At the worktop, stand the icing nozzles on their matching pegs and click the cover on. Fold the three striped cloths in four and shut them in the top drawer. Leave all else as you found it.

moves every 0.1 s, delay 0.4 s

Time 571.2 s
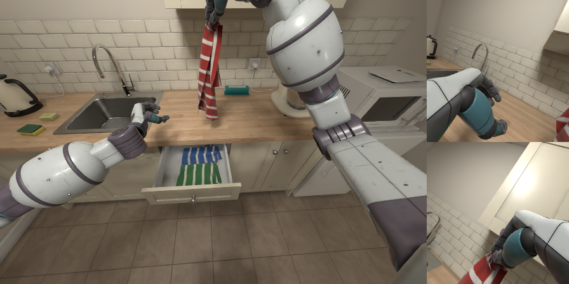C544 R502505415471571565472429565000t521547654i530564655m506562655e595570331 L445589393544546577577525441044t521474653i530410654m506410654e354591268 E495545

L536507494503490489500e549535520
L534506496502491490500e546529517
L527506497502492492500e538522513
L519504498502494495500
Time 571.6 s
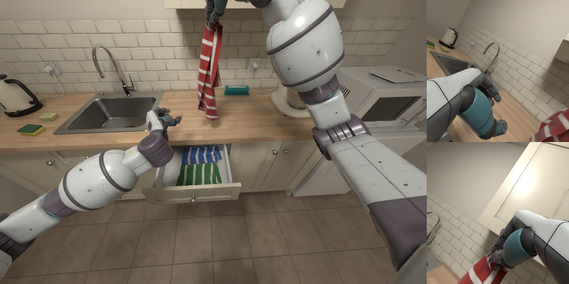C544 R502505415471571565472429565000t521547654i530564655m506562655e595570331 L459590389538534586589512456044t521474653i530410654m506410654e371608276 E495545

L510503499
L504502500500499499500
hold
hold
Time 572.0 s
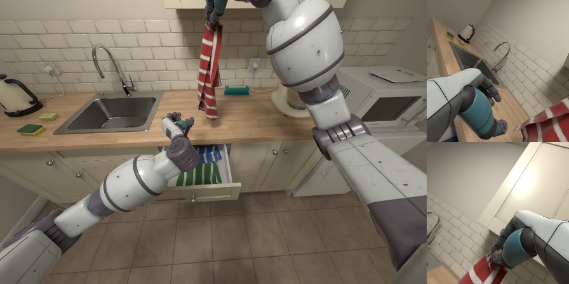C544 R502505416471571565472429565000t521547654i530564655m506562655e595570331 L471592388531526591595501468044t521474653i530410654m506410654e386618281 E495545

hold
hold
hold
hold
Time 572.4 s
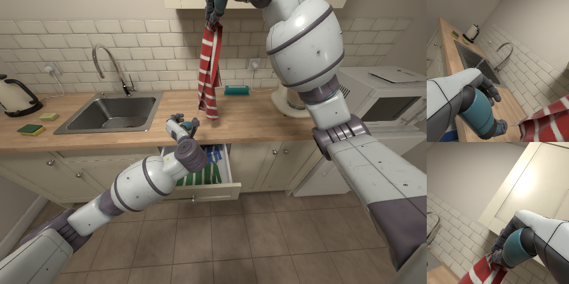C544 R502505416471571565472429565000t521547654i530564655m506562655e595570331 L473593387530525592595500469044t521474653i530410654m506410654e388618281 E495545

hold
L503501505
L506502511
L509503517500499500500
L511504521e515499514
L511505521499499500500e515498516
L509504521499498501500e515498514
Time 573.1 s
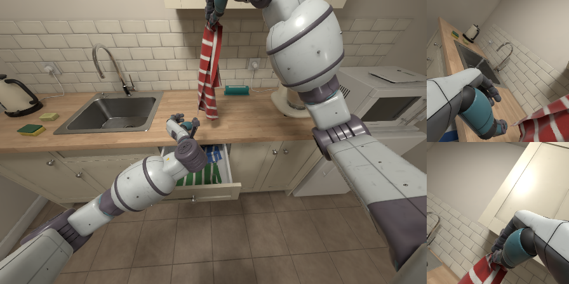C544 R502505416471571565472429565000t521547654i530564655m506562655e596570331 L474593389530525592595500469044t521474653i530410654m506410654e390619283 E495545

L507504519e514499511
L506503519e511498509
L505505518e509499508
L504504518e508498508
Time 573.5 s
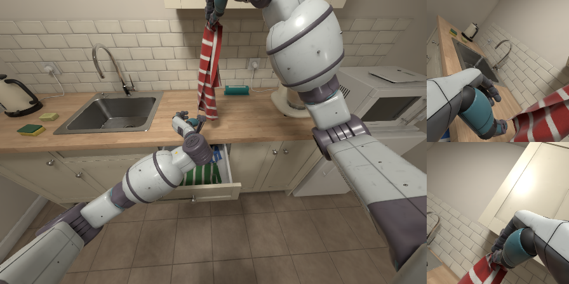C544 R502505415471571565472429565000t521547654i530564655m506562655e595570331 L477595396528526592596500471044t521474653i530410654m506410654e395618287 E495545

L504503517e507498507
L504503516e507498507
L502503514e506498506
L501502512e504498504
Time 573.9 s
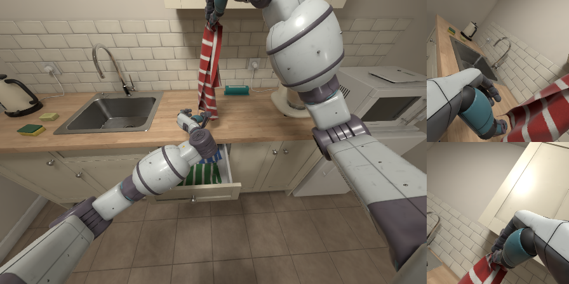C544 R502505415471571565472429565000t521547654i530564655m506562655e595570331 L480597404527526593596500472044t521474653i530410654m506410654e400618291 E495545

L500502510e503498503
L500501507
hold
hold
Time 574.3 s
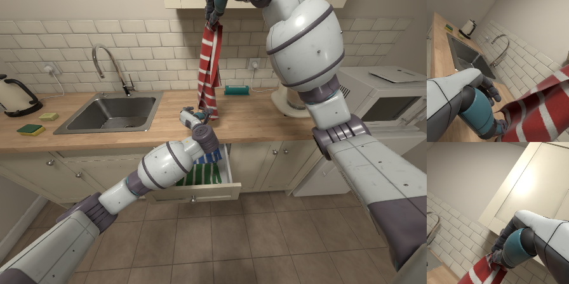C544 R502505415471571565472429565000t521547654i530564655m506562655e595570331 L482598412527526593596500472044t521474653i530410654m506410654e404617294 E495545

hold
hold
hold
hold
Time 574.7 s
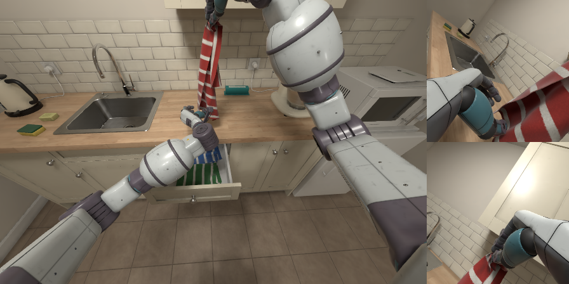C544 R502505415471571565472429565000t521547654i530564655m506562655e595570331 L482599414527526593596500472044t521474653i530410654m506410654e404616295 E495545

hold
L500500499
hold
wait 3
Lt500498500i500501500m500502500
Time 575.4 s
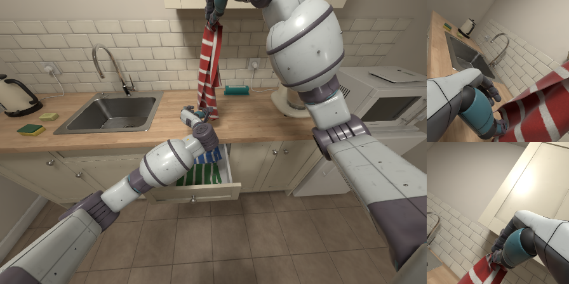C544 R502505415471571565472429565000t521547654i530564655m506562655e595570331 L482598414527526593596500472044t521474653i530410654m506410654e404617295 E495545

Lt500495500i500504500m500505500
hold
Li500504500m500505500
Lt500497500i500504500m500505500
Lt500497500i500504500m500505500
Li500504500m500505500
Lt500497500i500504500m500505500
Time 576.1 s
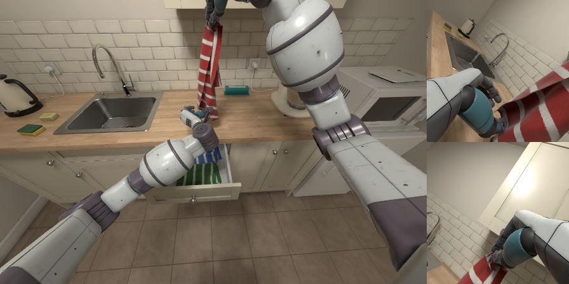C544 R502505415471571565472429565000t521547654i530564655m506562655e595570331 L482598414527526593596500472035t521470653i530414654m506415654e404617295 E495545

Lt500497500i500504500m500505500
Lt500496500i500504500m500505500
Lt500496500i500504500m500505500
Lt500496500i500504500m500505500
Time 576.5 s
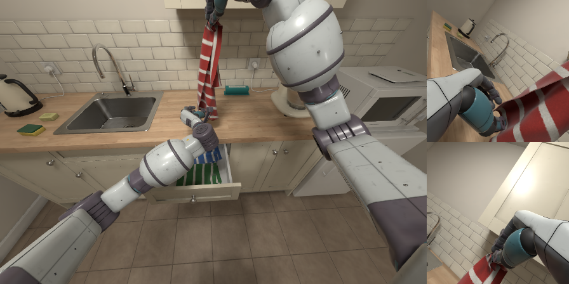C544 R502505415471571565472429565000t521547654i530564655m506562655e595570331 L482598414527526593596500472027t522467653i530419654m506421654e404617295 E495545

Lt500496500i500504500m500505500
Lt500496500i500504500m500505500
Lt500496500i500504500m500505500
Lt500496500i500504500m500505500
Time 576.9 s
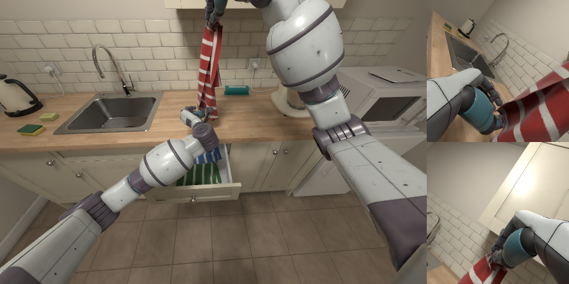C544 R502505415471571565472429565000t521547654i530564655m506562655e595570331 L482598414527526593596500472017t522463653i530424654m506427654e404617295 E495545

Lt499496500i500505500m500505500
Lt499496500i500505500m500505500
Lt500496500i500505500m500505500
Lt500496500i500505500
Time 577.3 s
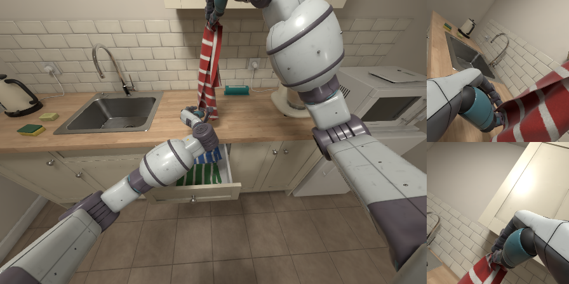C544 R502505415471571565472429565000t521547654i530564655m506562655e595570331 L482598414527526593596500472007t522458653i530428654m506433655e404617295 E495545

Lt500496500i500505500
Lt500495500i500506499
Lt500494500
Lt500493500
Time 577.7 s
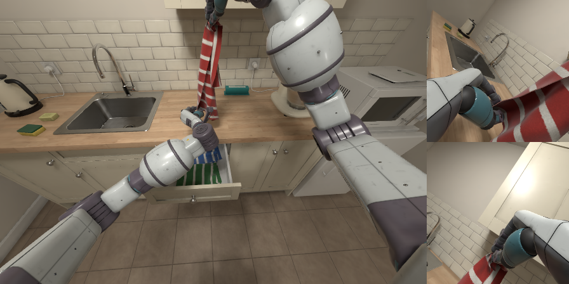C544 R502505415471571565472429565000t521547654i530564655m506562655e595570331 L482598414527526593596500472000t521454653i530433655m506439655e404617295 E495545

Lt501493498i500506498m500501499
Lt501488495i499511496m500503498
Lt502482493i499515495m500505497
hold
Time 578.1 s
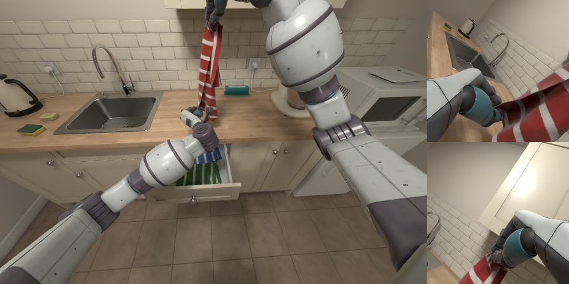C544 R502505415471571565472429565000t521547654i530564655m506562655e595570331 L482598414527526593596500472000t521453655i530434656m506440655e404617295 E495545

hold
hold
hold
hold
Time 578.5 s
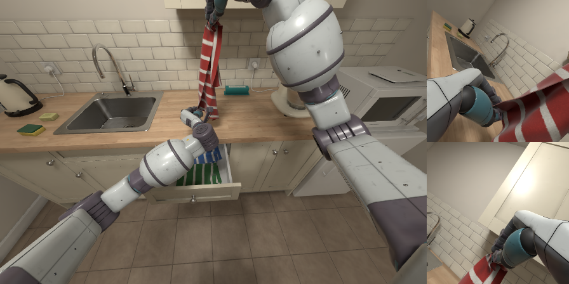C544 R502505415471571565472429565000t521547654i530564655m506562655e595570331 L482598414527526593596500472000t519451653i530436655m506442653e404617295 E495545

hold
hold
hold
hold
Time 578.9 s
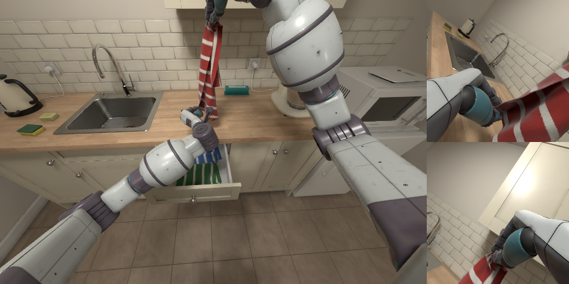C544 R502505415471571565472429565000t521547654i530564655m506562655e595570331 L482598414527526593596500472000t520451653i530436655m506442653e404617295 E495545

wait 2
R504501500499499499500 L495498499499502502500
R508502499498499498500 L490496498497504505500
R513503499497498498500 L484492497496506508500
R515505499496498498500 L481490496495508509500e467481496
R516507499495498497500 L480489496495509510500e463477496
R515507499495498497500 L481488496494509511500
R515508500495498497500 L481488496494509511500
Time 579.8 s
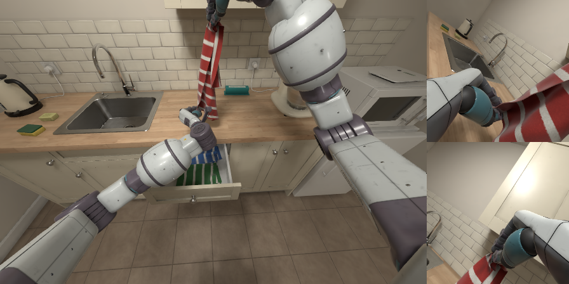C544 R504506415472572563470431566000t521547654i530564655m506562655e598569330 L479598413529530591595504468000t520451653i530436655m506442653e398614294 E495545

R515507499495497497500 L481486496494509510500
R514508499495497497500 L482487496494509510500t503484495
R514508499495498497500 L483486497494509510500e471472496
R513509499495498497500 L484486497494509511500e472471496
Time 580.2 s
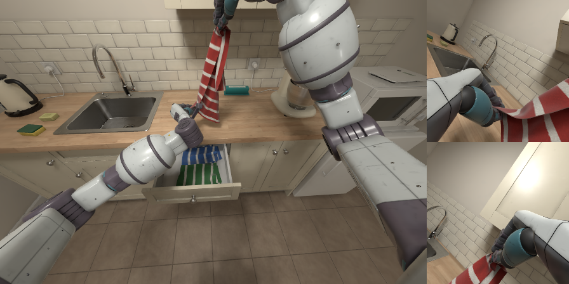C544 R510509414473577557465437569000t521547654i530564655m506562655e603568328 L472593412535542584588516456000t520451653i530436655m506442653e384605293 E495545

R512510499496498497500 L484485497494509511500e474471496
R512511499496498497500 L485484496494509510500e476472495
R512511499495498497500 L485483496494509510500e478471495
R512511498495498498500 L486483497494509510500e480471496
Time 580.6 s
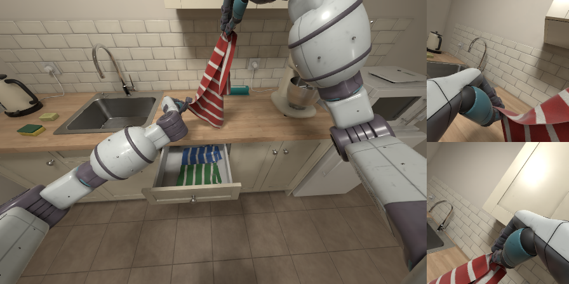C544 R516513414474582551460443572000t521547654i530564655m506562655e607567326 L464588410538553576579524444000t520451653i530436655m506442653e372594291 E495545

R511512498495497497500 L486483497494509511500
R510513499495497497500 L487483497494509511500
R509512499495498497500 L488481498494509510500
R509514499495498497500 L489483497494509510500
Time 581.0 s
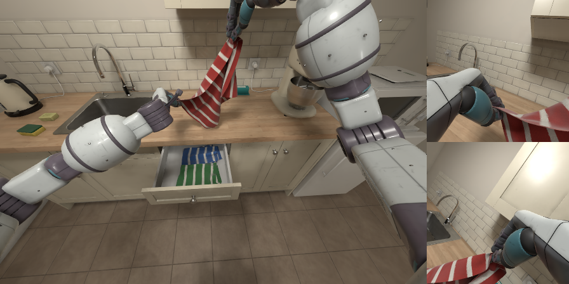C544 R521517413476586545456449574000t521547654i530564655m506562655e610567325 L459583408538564567568530434000t520451653i530436655m506442653e365585290 E495545

R509514499495498497500 L488482497494509510500
R508514499496498497500 L489481497494509510500
R507514498496498497500 L490480498494509511500e491472500
R507514498495498497500 L491481498494508511500e493473501
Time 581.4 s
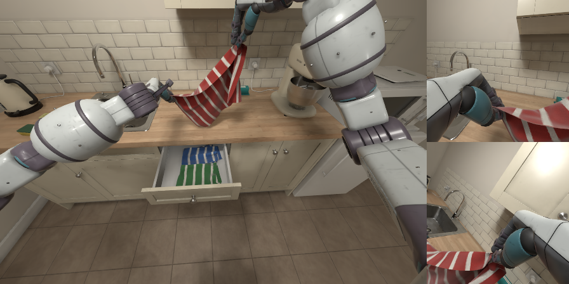C544 R526523412478590538451457576000t521547654i530564655m506562655e613567322 L453575407534576556552534422000t520451653i530436655m506442653e357571288 E495545

R506514499495498497500 L492481498494508510500e495475501
R504515499495497497500 L493481497494509510500
R503516498495497497500 L494480497494509510500
R502515498496498497500 L495481498494509511500
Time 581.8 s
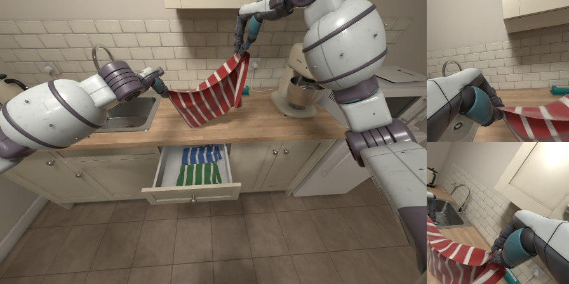C544 R529529411481593531447463577000t521547654i530564655m506562655e615567321 L448568405528585545536535413000t520451653i530436655m506442653e354560288 E495545

R502515498496498497500 L496480498494509511500
R502516498495498497500 L496480498494508510500
R502516498495498497500 L497480498494508510500
R501515498496498498500 L497482498495508510500
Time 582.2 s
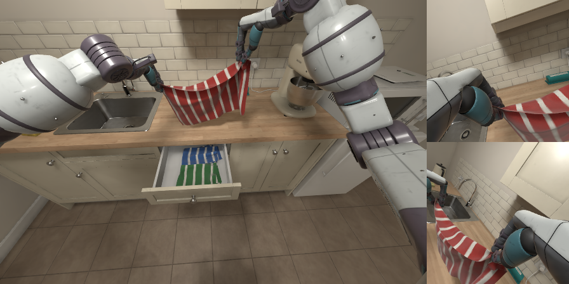C544 R531536410484596524443471577000t521547654i530564655m506562655e616568320 L445561404520591535519532407000t520451653i530436655m506442653e353552290 E495545

R500514498497498498500 L499483498495507509500
R500511499497498498500 L499487498496505507500
R500507499 L500490499497504504500
R500504499499500499500 L499495500499502502500
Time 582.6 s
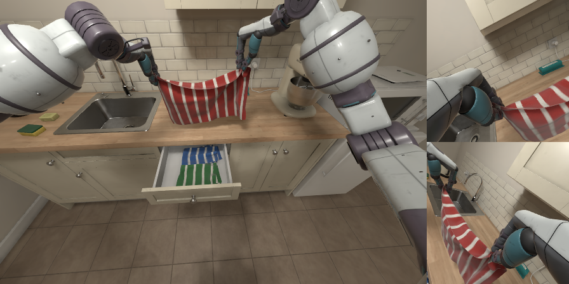C544 R532543409487598517440479577000t521547654i530564655m506562655e616569320 L443553403509596526503526403000t520450653i530436655m506442653e355544293 E495545

hold
hold
hold
hold
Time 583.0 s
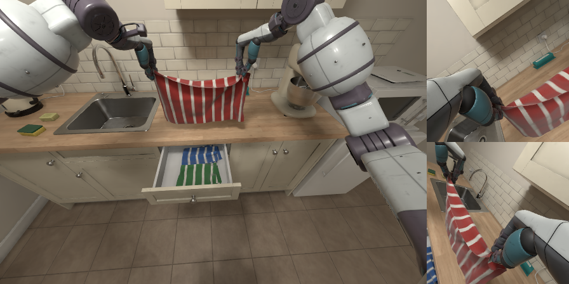C544 R532547408489598514438482576000t521547654i530564655m506562655e616570320 L442548402502598521494521402000t520450653i530436655m506442653e356541295 E495545

hold
hold
hold
hold
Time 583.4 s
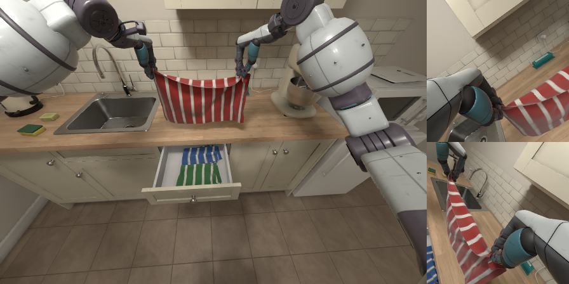C544 R532547408489599514438483576000t521547654i530564655m506562655e616570320 L442548402502598521494521403000t520450653i530436655m506442653e356541295 E495545

hold
hold
hold
hold
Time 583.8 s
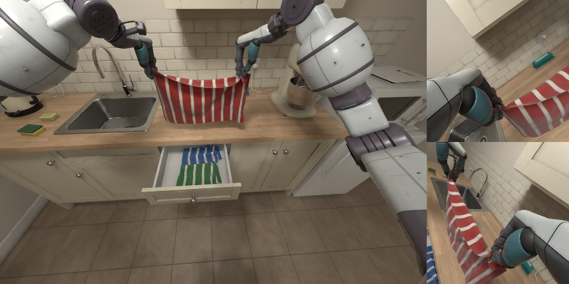C544 R532547408489599514438483576000t521547654i530564655m506562655e616570320 L442548402502598521494521403000t520450653i530436655m506442653e356541295 E495545

hold
hold
hold
hold
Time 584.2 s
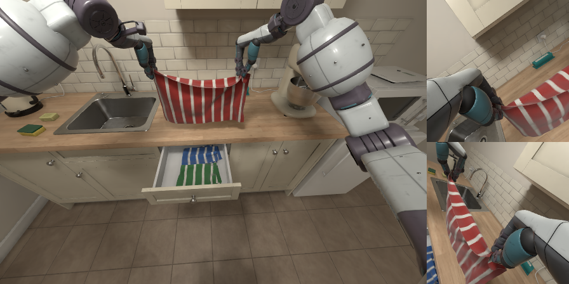C544 R532547408489598514438483576000t521547654i530564655m506562655e616570320 L442548402502598521494521403000t520450653i530436655m506442653e356541295 E495545

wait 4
R499501510501500501500 L499501509501500500500e501498502
R498502520502500503500 L498502520503501500500e504499505
R498505531504500504500 L497504531504501500500
R498505538506500505500 L496505537506500500500
R497507540506500505500 L495507539507500500500
R497506538506500505500 L495507538507500500500
R497505536507500505500 L495506537507500500500e510506510
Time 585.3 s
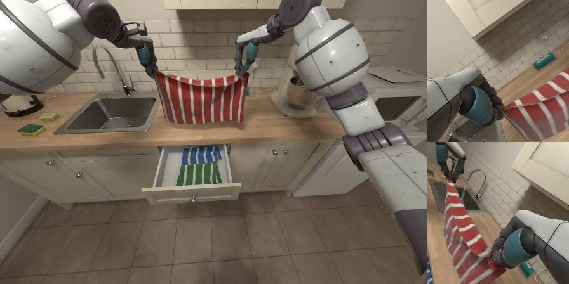C544 R531548416486598517438478576000t521547654i530564655m506562655e613571321 L442548409502597524493524403000t520450653i530436655m506442653e358541297 E495545

R497506535507501505500 L495506535507500500500e509505509
R498506535507501505500 L496506534507500500500e510507509
R498506534506500505500 L497507534507500499500e511509510
R498506535505500504500 L497506535506500499500e513507511
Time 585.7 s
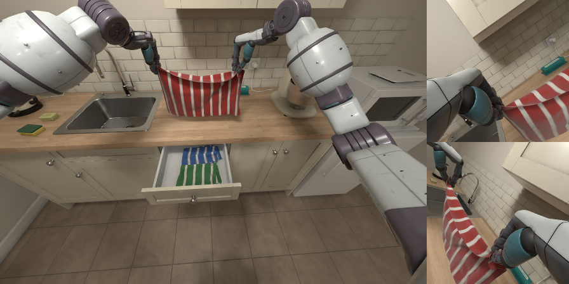C544 R530550432479595524440468573000t521547654i530564655m506562655e607573324 L440551426502595532493532406000t519450653i530436655m506442653e363544302 E495545

R497507536504501503500 L496508536505500500500e515506513
R497505537504501502500 L497506537505500500500e517504515
R496507537504500502500 L497507536504500500500
R497506535504500502500 L497507534504500500500
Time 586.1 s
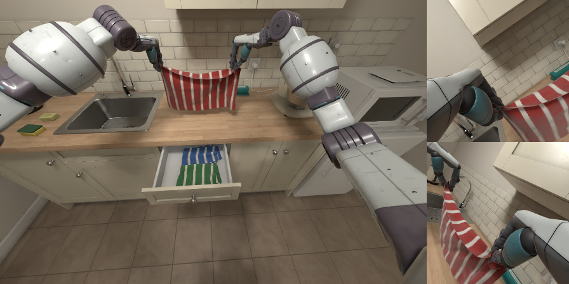C544 R529553447473591531442460571000t521547654i530564655m506562655e601574327 L439553441503592540493540409000t519450653i530436655m506442653e368546306 E495545

R498506531504501502500 L497506531505499500500
R498507525504501502500 L497508525505499500500
R499508518503501502500 L499509518504500500500
R499510509 L499511509
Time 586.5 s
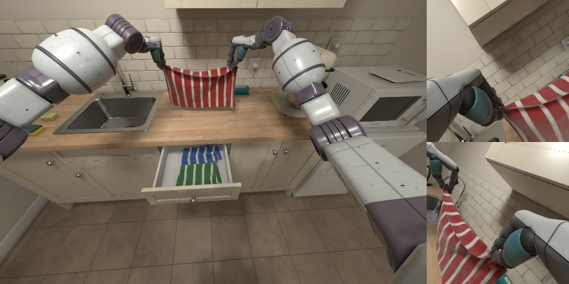C544 R528555462471589534444455569000t521547654i530564655m506562655e591570332 L438555456504590544493544411000t519451653i530436655m506442653e376547313 E495545

R500514501500500499500e502503498 L500514501500500500500
R500519495498500498500 L500518495498500500500
R501521491498500498500 L501522491496500500500
R501526488497500497500 L501526489496500500500e494506495
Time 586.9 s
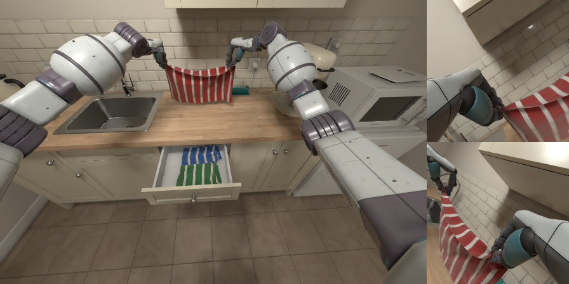C544 R528559470469587537445451568000t521547654i530564655m506562655e586569334 L437559464504588548493548413000t519451653i530436655m506442653e381550315 E495545

R501525488497500497500 L501525488496500500500
R500523488496500497500 L501524488495500501500
R501524487496500497500 L501524487494500501500
R501523486496500497500 L501522487495500500500
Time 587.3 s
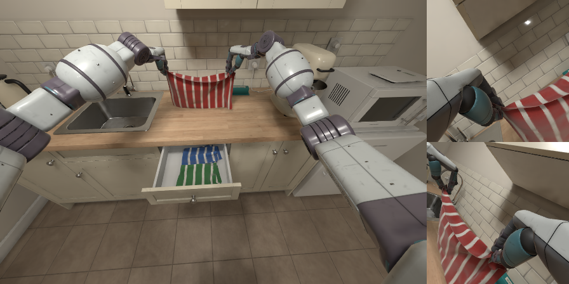C544 R528567468471589535444454569000t521547654i530564655m506562655e588572333 L437567462503589545493545411000t519451653i530436655m506442653e380553315 E495545

R502521486496500497500 L501521487495500500500
R500513491497500498500 L501514491
R500504497
hold
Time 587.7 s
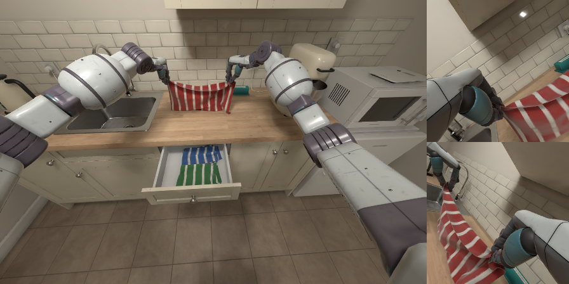C544 R528578462476592530442461572000t521547654i530564655m506562655e592579329 L437579455503592538493538408000t519451653i530436655m506442653e377556312 E495545

hold
R500509494498500498500 L501509493497500500500
R501518487496500497500 L502518487495500500500
R501522483496500497500 L501522483495500500500e493504494
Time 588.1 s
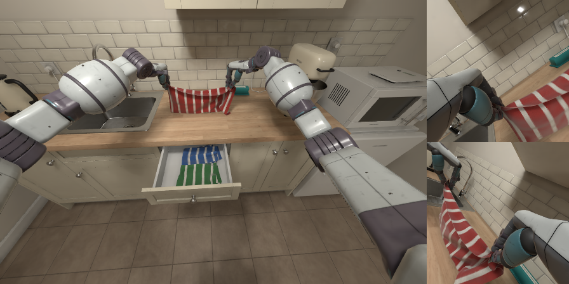C544 R528582459477593528441464573000t521547654i530564655m506562655e593580328 L438582453502593535493536407000t519451653i530436655m506442653e376558311 E495545

R501520482496500497500 L501520483495500500500e492502493
R501519482496500497500 L501519482495500500500
R501520481496499497500 L502520482495500500500
R502519481496499497500 L501520481495500501500
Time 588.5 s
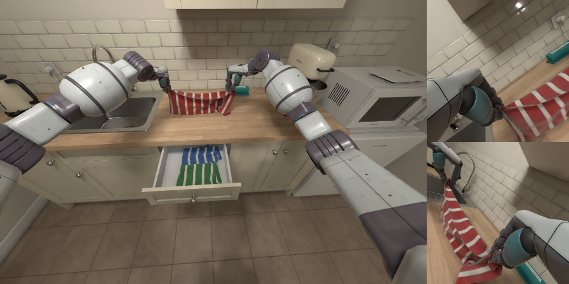C544 R529588455480595524440469574000t521547654i530564655m506562655e595583325 L438588448502595531493531405000t519450653i530436655m506442653e374559309 E495545

R502519481496500497500 L502519481495500501500
R501518480496500497500 L503519480495500500500
R501518479496500497500 L502518480495500500500
R502516478497500497500 L501516479495500500500
